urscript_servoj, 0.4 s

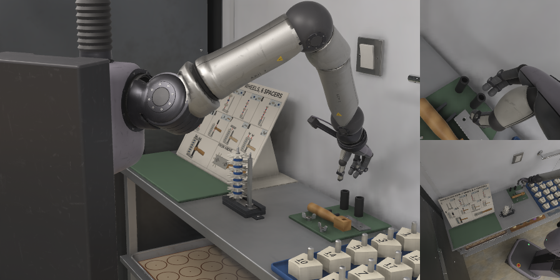R joints 155 50 -19 104 39 0 -63, 490 -389 124, 13 28 -95, 92 -40 1, 34, tips 13 16 104, 20 62 105, 5 63 105, -8 33 55. Torso joints 779. Base. Camera -939 -747 593, 86 44 -26, 45 -89 0
servoj([2.6988, 0.8799, -0.3346, 1.8101, 0.6849, -0.0067, -1.1028])
rq_move(148)
set_thumb([0.013, 0.016, 0.104])
set_index([0.020, 0.062, 0.105])
set_middle([0.005, 0.063, 0.105])
set_ring([-0.008, 0.033, 0.055])
set_torso([0.779])
set_base([0.000, 0.000, 0.0000])

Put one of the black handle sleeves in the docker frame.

servoj([2.3558, 0.8792, 0.1096, 1.7364, 0.9861, 0.7407, -0.6588])
rq_move(141)
set_thumb([0.012, 0.015, 0.104])
set_index([0.020, 0.063, 0.105])
set_base([0.000, 0.000, 0.0001])
